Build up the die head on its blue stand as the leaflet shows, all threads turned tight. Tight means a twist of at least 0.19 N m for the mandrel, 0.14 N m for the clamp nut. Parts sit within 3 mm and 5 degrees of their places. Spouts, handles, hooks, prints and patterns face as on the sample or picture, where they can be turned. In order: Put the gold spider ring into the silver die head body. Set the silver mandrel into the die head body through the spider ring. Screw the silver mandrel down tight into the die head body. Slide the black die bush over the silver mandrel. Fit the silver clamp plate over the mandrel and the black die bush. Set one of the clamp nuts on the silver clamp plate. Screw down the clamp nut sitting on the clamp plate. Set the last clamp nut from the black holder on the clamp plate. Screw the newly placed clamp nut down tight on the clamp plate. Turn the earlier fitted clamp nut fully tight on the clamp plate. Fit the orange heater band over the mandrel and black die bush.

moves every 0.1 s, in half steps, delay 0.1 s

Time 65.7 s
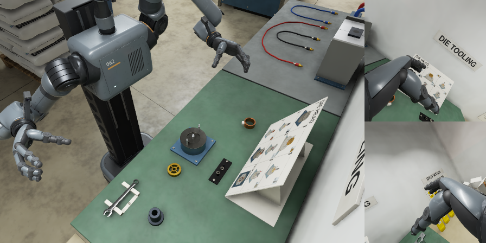C549 R405640345593521469477466409096t517487622i529606624m506607625r482607621e334697441 L536648446492526404400503509096t517513622i529394624m506393625r482393621e468568488

hold
R500494500 L500494500
R500482500e500482500 L500482500e500482500
R500466500e502466502 L500466500e504464498
R500452502e500454500 L500452500e500454500
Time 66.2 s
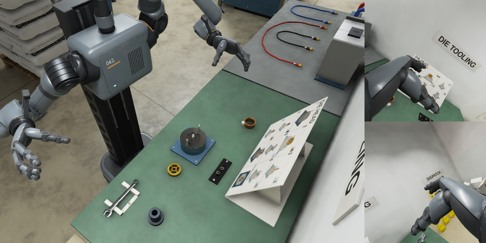C549 R405636345593521469477466409096t517487622i529606624m506607625r482607621e333693441 L536644445492526404400503509096t517513622i529394624m506393625r482393621e468564488

R500446502e495452493 L500446502e488454503
R500450500e495454493 L500450502e492456503
R500456500e498458498 L500456500e498458502
R500458500e500458500 L500458498e500458500
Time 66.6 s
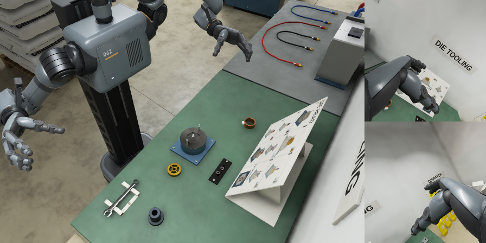C549 R405626345593521469477467409096t517487622i529606624m506607625r482607621e333683440 L536633446492526404400503509096t517513622i529394624m506393625r482393621e466555489

R502464500e504460504 L500464498e506460497
R500476500e509468511 L500476500e519464494
hold
hold
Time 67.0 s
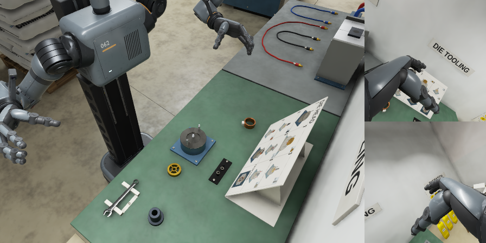C549 R405620345593521469477466409096t517487622i529606623m506607625r482607621e333677441 L536628445492526404400503509096t517513622i529394624m506393625r482393621e468549488

hold
hold
R500500500
B500500503
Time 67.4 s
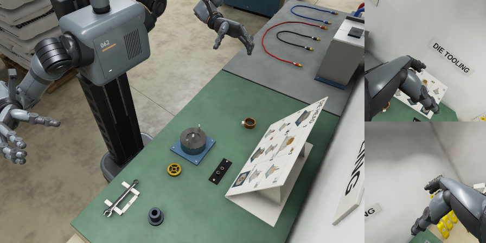C549 R405621345593521469477466409096t517487622i529606623m506607625r482607621e334677441 L536628445492526404400503509096t517513622i529394624m506393625r482393621e468548488

B500500516
B500500534
R504498500 L502500502 B500500548
Le503498510 B500500546
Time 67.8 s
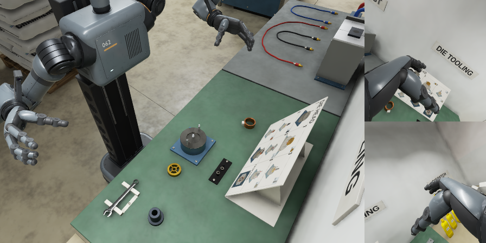C549 R414621345595521475483467407096t517487622i529606623m506607625r482607621e336677438 L538628453499526404400503502096t517513622i529394624m506393625r482393621e468548490

B500500533
hold
R494500497 Le497504490
hold
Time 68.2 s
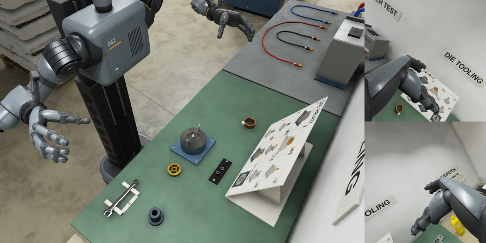C549 R426620346596521483491466406096t517487622i529606623m506607625r482607621e341677430 L540628464506526404400503494096t517513622i529394623m506393625r482393621e467548496

R496502498
hold
L502502502
hold
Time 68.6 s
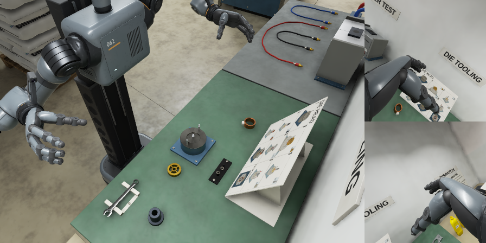C549 R425621345596521482490466406096t517487622i529606623m506607625r482607621e341677431 L540628463506526404400503495096t517513622i529394623m506393625r482393621e467548496

hold
hold
hold
hold
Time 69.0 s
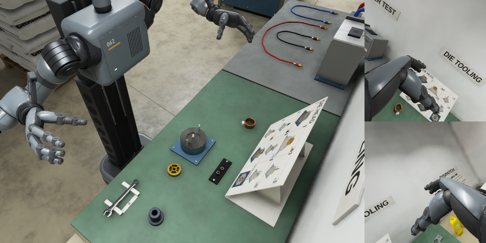C549 R425621345596521482490467406096t517487622i529606623m506607625r482607621e341677431 L540628463506526404400503495096t517513622i529394623m506393625r482393621e467548496

Rr500497501
Rr502477499
Rr505443481
Rr504441456
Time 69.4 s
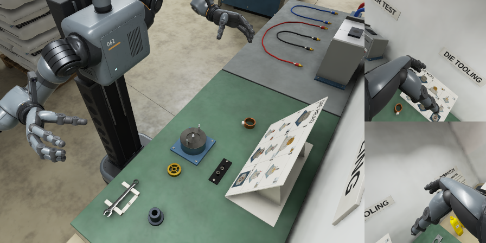C549 R425621345596521482490466406096t517487622i529606623m506607625r485576618e341677431 L540628463506526404400503495096t517513622i529394623m506393625r482393621e467548496

Rr502464452
hold
hold
Rr500500494
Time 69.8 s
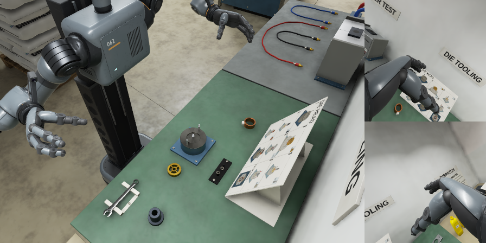C549 R425620345596521482490466406096t517487622i529606623m506607625r487540572e341677431 L540628463506526404400503495096t517513622i529394623m506393625r482393621e467548496

hold
R504496502502498496500
R511488507505494488500
R521480512508490479500e503502488
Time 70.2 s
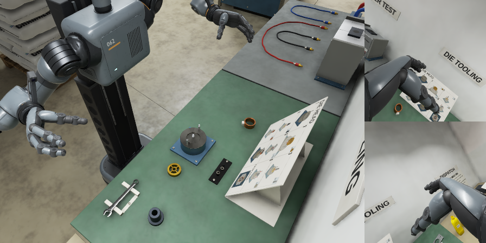C549 R426619346597517485491468406096t517487622i529606623m506607625r487540567e341677430 L540628463506526404400503495096t517513622i529394623m506393625r482393621e467548496

R526470517515484469500e502502484
R532460522523478458500e506504479
R535450526528472449500e509506473
R535444528536466442500e512508467
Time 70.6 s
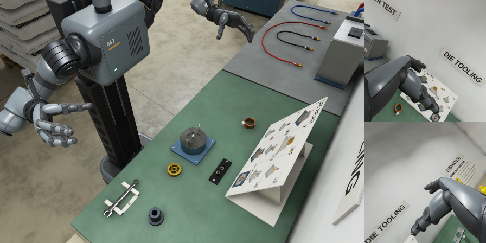C549 R433610351599489501499485401096t517487622i529606623m506607625r487540567e342678425 L540628463506526404400503495096t517513622i529394623m506393625r482393621e467548496

R531440527545462436500e514508463
R530438523554456431500e518508460
R524440519562450430500e521508456
R521446508570442427500e523506452
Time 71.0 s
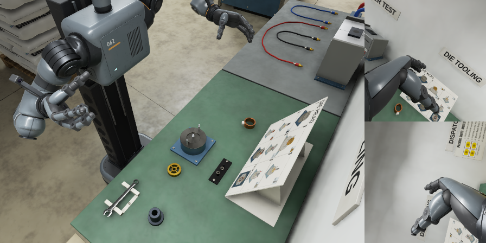C549 R438597356582445515526513404096t517487622i529606623m506607625r487540567e344679419 L540628463506526404400503495096t517513622i529394623m506393625r482393621e467548496

R522456498580438428500e523504450
R526470485590434429500e526502448
R535486476598430434500
R548508467603430439500
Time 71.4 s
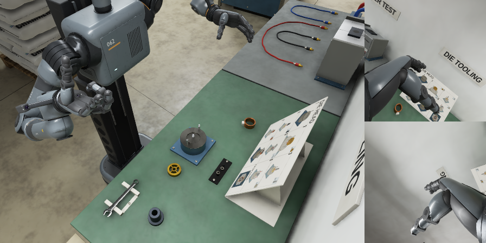C549 R442587353537407494577534446096t517487622i529606623m506607625r487540567e350680408 L540628463506526404400503495096t517513622i529394623m506393625r482393621e467548496

R562530464608430445500e528492449
R578552468614430452500e522484446
R591574476619434458500e522482446
R604596489624438467500e526480448
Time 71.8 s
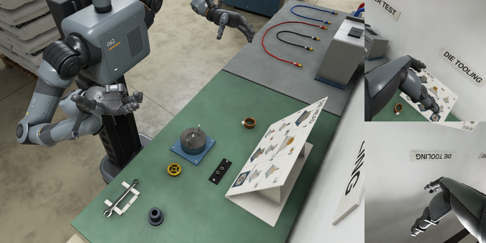C549 R459599343520434428597506522096t517487622i529606623m506607625r487540567e358679394 L540628463506526404400503495096t517513622i529394623m506393625r482393621e467548496

R608614506625446475500e523476450
R606628521625456483500e523474450
R596638538622466491500e521472452
R583646553619476499500e521470456
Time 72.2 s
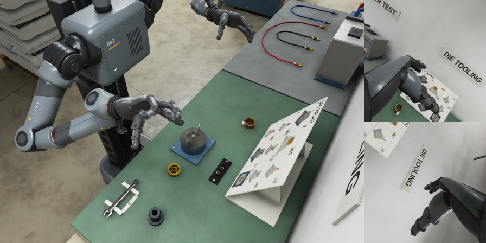C549 R482628347543509410584460536096t517487622i529606623m506607625r487540567e364675384 L540628463506526404400503495096t517513622i529394623m506393625r482393621e467548496

R564648561612486506500e518470460
R543642565603496513500e518470464
R525636567594506520500e518470464
R507630567584512523500e515472469
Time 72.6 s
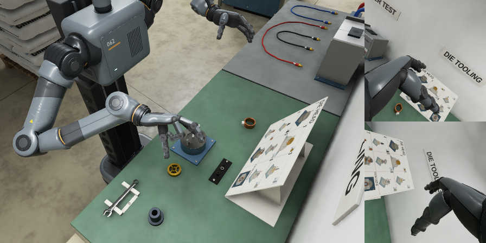C549 R492658360544566439586449506096t517487622i529606623m506607625r487540567e367670378 L540628463506526404400503495096t517513622i529394623m506393625r482393621e467548496

R493620562574518526500e513474473
R482604552562522527500e512474477
R475590546552524526500e512476479
R472578539542524525500e510480483
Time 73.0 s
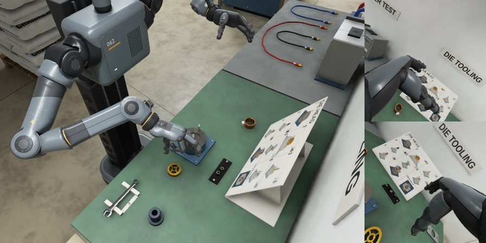C549 R489684374522595476592472472096t517487622i529606623m506607625r487540567e370665372 L540628463506526404400503495096t517513622i529394623m506393625r482393621e467548496

R471564531534522524500e510482485
R471550523526520521500e507486489
R476538518518516516500e505490492
R483524512511510511500e503492494
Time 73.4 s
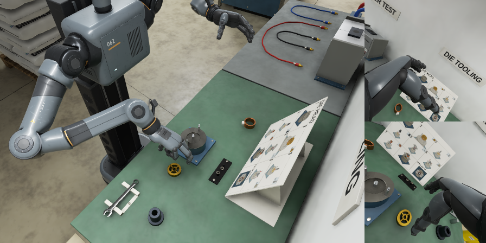C549 R482697381504600496588495453096t517487622i529606623m506607625r487540567e372662369 L540628463506526404400503495096t517513622i529394623m506393625r482393621e467548496

R491512507505506507500e503494494
R498506504e502498498
hold
hold
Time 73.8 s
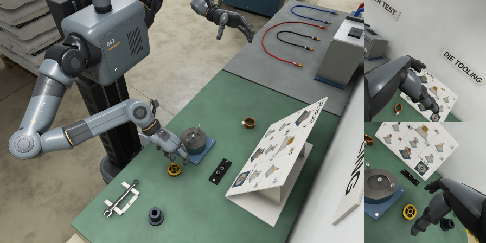C549 R481700382500600500586500449096t517487622i529606623m506607625r487540567e372660369 L540628463506526404400503495096t517513622i529394623m506393625r482393621e467548496

Rt500501500
R500512498t500506502i499494501m500494500
R500528498t500511502i499489501m500488500
R498544500t500513501i499489500m500488500
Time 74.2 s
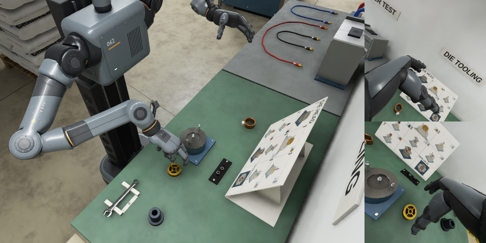C549 R481702382500600500586500449095t517491623i529601625m506603625r487540567e372661369 L540628463506526404400503495096t517513622i529394623m506393625r482393621e468548496

R498550500t500504500i500495500m500495500
R500540500502500498500t500502499i500496500m500495500
R500530500t500503500i500496500m500498500
R500514500t500517501i499491501m500492500r500500498
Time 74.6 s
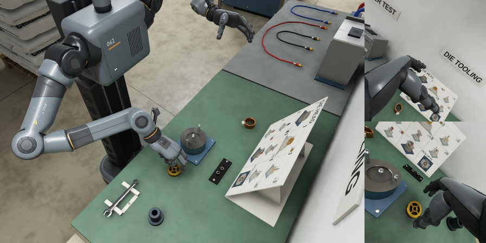C549 R480712382500600501586500449075t517500624i528591625m506593625r487540567e371664372 L540628463506526404400503495096t517513622i529394623m506393625r482393621e468548496

Rt500505500i500498500m500498500r500500499
Rt500497500i500503500m500501500r500500501
R500500500r500500501
R500502500m500501500
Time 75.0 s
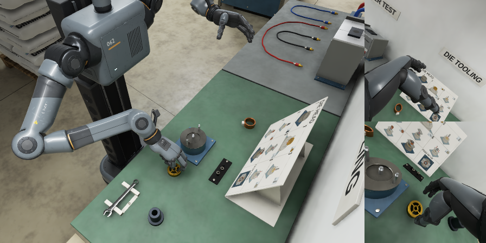C549 R480712382500600501586500449071t517503624i528591625m506592625r487540567e371665372 L540628463506526404400503495096t517513622i529394623m506393625r482393621e468548496

R502512500
R502526502498500500500
R502536502
R502542502
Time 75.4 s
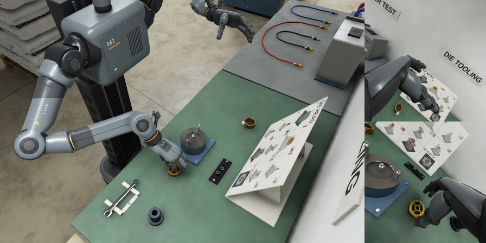C549 R481716382500600500586500449073t517502624i528592625m506592625r487540567e371666373 L540628463506526404400503495096t517513622i529394623m506393625r482393621e468548496

R502542500500498500500
R502538500
R500530500
R500524500
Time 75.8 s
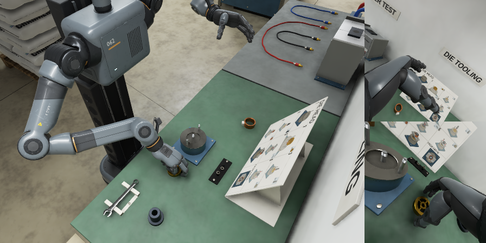C549 R481724382500600500587500450073t517502624i528592625m506592625r487540567e371669375 L540628463506526404400503495096t517513622i529394623m506393625r482393621e468548496

hold
R500504500
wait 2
R498500500t500501499
R498494500t501505500i500497500m500497500r500500499
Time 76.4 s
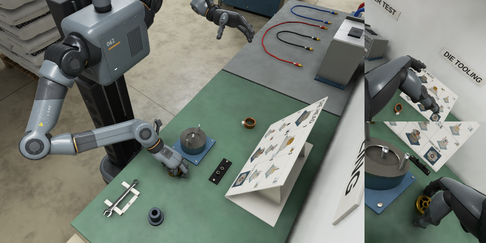C549 R481726383500600500587500450074t516501624i528592625m506592625r487540567e371670376 L540628463506526404400503495096t517513622i529394623m506393625r482393621e468548496

Rt501514500i499492500m500492499r500500497
Rt501524499i499487500m500487498
Rt501523497i499487499m500486498r500500497
Rt499494500i500499500m500500501r500500502
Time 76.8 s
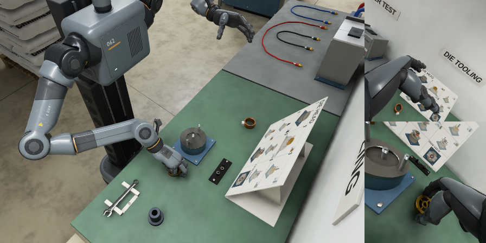C549 R481726383500600500587500450049t517516624i527582625m506583624r487540564e371670376 L540628463506526404400503495096t517513622i529394623m506393625r482393621e468548496

Rt500503500i500497500m500497501r500500502
Rt501515498i500493500m500493500r500501499
Rt502525495i499490499m500489498r500500497
R500498500r500500497
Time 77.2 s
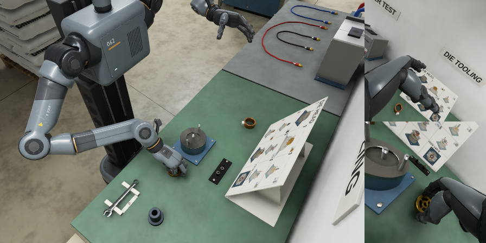C549 R481726382500600500587500450049t517515624i527581625m506582625r487540565e371670376 L540628463506526404400503495096t517513622i529394623m506393625r482393621e468548496

R500486500t502524495i499487498m500487497r500500497
R500472500r500500497e503486486
R500468500
R500472500r500501497
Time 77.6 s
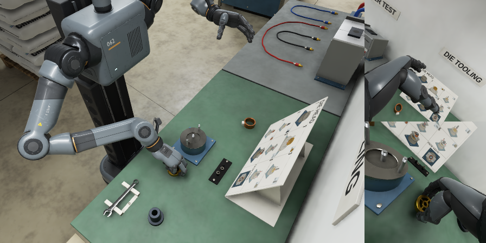C549 R481723382500600500587500450048t517517624i527580625m506581624r487540561e371669375 L540628463506526404400503495096t517513622i529394623m506393625r482393621e467548496

R500482500
hold
Rr500501499
hold
R500496502
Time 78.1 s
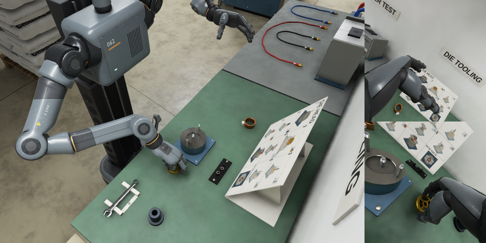C549 R481719382500600500587500450048t517517624i527580625m506581624r487542557e371667373 L540628463506526404400503495096t517513622i529394623m506393625r482393621e467548496

R500484502
R500466502500498500500
R503446506500494500500
R508430515500492500500
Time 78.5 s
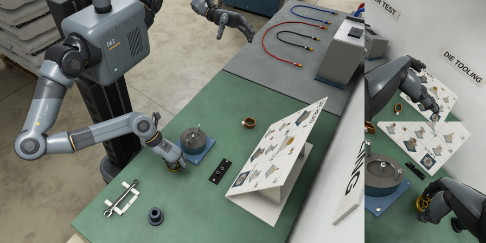C549 R481715383500600500587500451048t517517624i527580625m506581624r487542557e371666373 L540628463506526404400503495096t517513622i529394623m506393625r482393621e467548496

R524426539500492500500
R538430560500490502500
R546434573498490500500
R550438580500490500500
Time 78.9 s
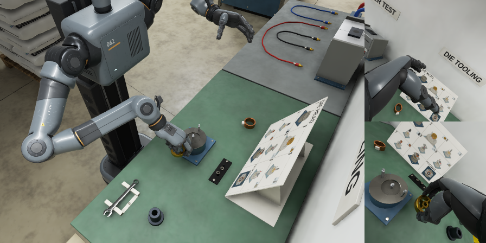C549 R487700392500600500590500457048t517517624i527580625m506581624r487542557e379666369 L540628463506526404400503495096t517513622i529394623m506393625r482393621e467548496

R550444580500490500500e601514499
R548454578500488500500e600508505
R538496562500488500500e567512511
R527540545500488500500e529518515
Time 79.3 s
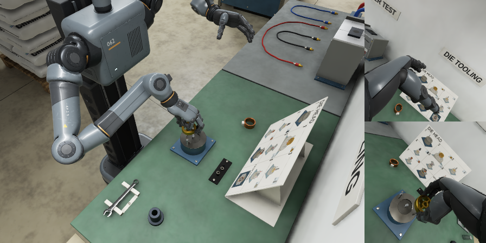C549 R498689409500600499593499465048t517517624i527580625m506581624r487542557e400669370 L540628463506526404400503495096t517513622i529394623m506393625r482393621e467548496

R514558524502490498500e499516514
R503554506502494498500e481510508 L498498498
R498544500500496500500e481508504
R498530500500496500500e488504503
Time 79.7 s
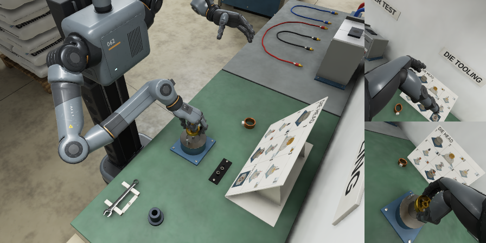C549 R500702413500600499596500471048t517517624i527580625m506581624r487542557e402673372 L540628463506526404400503495096t517513622i529394623m506393625r482393621e467548496

R500514500 L500500502
hold
L500500502
hold
hold
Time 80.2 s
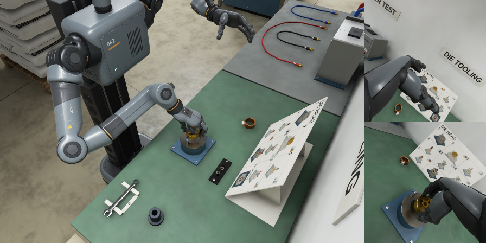C549 R500704413500600500596500472048t517517624i527580625m506581624r487542557e401673373 L540628463506526404400503495096t517513622i529394623m506393625r482393621e467548496

hold
R502508500
R504516500500500502500
R504520500
R502520500
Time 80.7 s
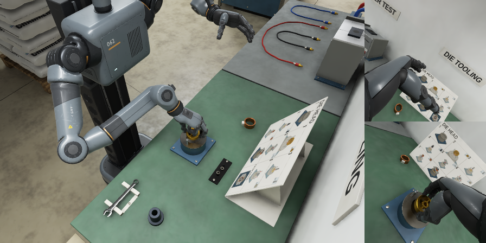C549 R501707413499600500596501472048t517517624i527580625m506581624r487542557e401674373 L540628463506526404400503495096t517513622i529394623m506393625r482393621e467548496

R500520500
R500516502
R500510502
hold
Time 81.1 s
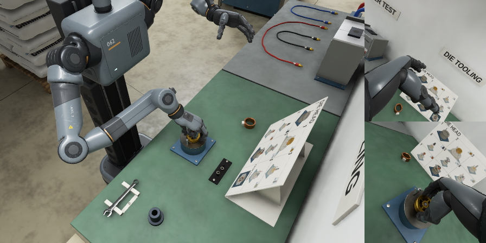C549 R501711413499600500596501472048t517516624i527580625m506581624r487542557e400675374 L540628463506526404400503495096t517513622i529394623m506393625r482393621e467548496

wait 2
R500500500t501512499i500494500m500493499
Rt501500500i500500501m500499500
Rt500499500i500501500m500501500
Rt500499500i500501500m500502500
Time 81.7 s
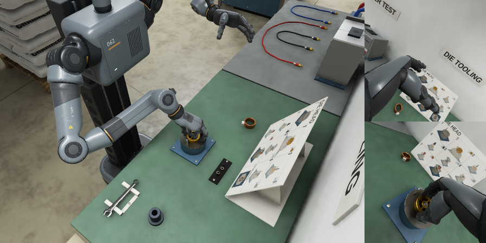C549 R501711413499600500596500472051t517514624i527581625m506582625r487542557e400675374 L540628463506526404400503495096t517513622i529394623m506393625r482393621e467548496

Rt500499500i500502500m500502500
Rt500498500i500503500m500503500
Rt500492500i501506500m500506500r500499503
Rt500493500i500503500m500504500r500498506
Rm500501500r500498506
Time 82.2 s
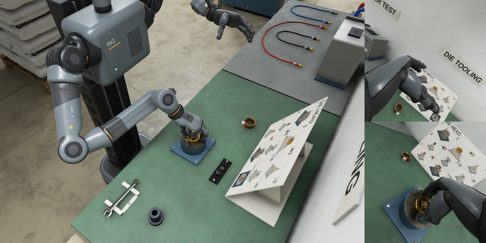C549 R501711413499600500596500472061t517509624i527586625m506588625r487541559e400675374 L540628463506526404400503495096t517513622i529394623m506393625r482393621e467548496

Rm500498500r500499506
hold
Rm500499500
hold
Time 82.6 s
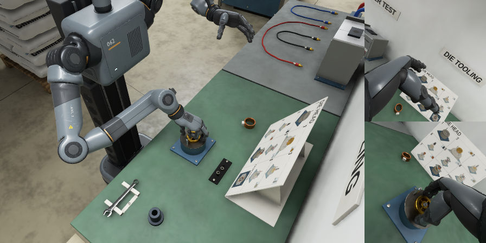C549 R501711413499600500596500472063t517507624i527586625m506587625r487540566e400675374 L540628463506526404400503495096t517513622i529394623m506393625r482393621e467548496

hold
R498484500r500500501
R498468498t500502500m500497500
R497448488t500507500i499494500m500492500
R493440473t500511500i499490500m500495500
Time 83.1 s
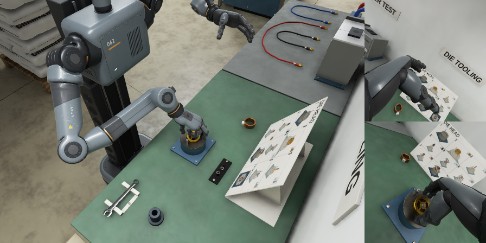C549 R501707413499600500596501472061t517508624i527586625m506585625r487540567e401673373 L540628463506526404400503495096t517513622i529394623m506393625r482393621e467548496

R486458440t500504500m500495500
R480482409t500503500m500495500e443454466
R473496395t500498500m500499500
R473502395500498500500t500509499i500494499m500496499r500500499
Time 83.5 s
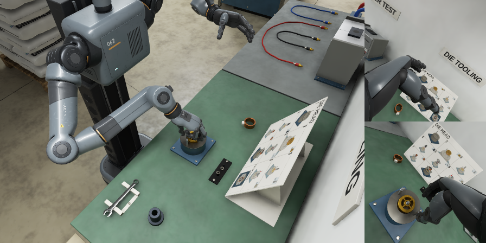C549 R497699398500600500596500472046t517515624i526577625m506577625r487540567e390665366 L540628463506526404400503495096t517513622i529394623m506393625r482393621e467548496

R475504395t500501500i500499500m500499500r500501500
R475502395t500506499i500498499m500496499
R475502395t500499500i500503500m500500501
R475504393i500502500m500501500
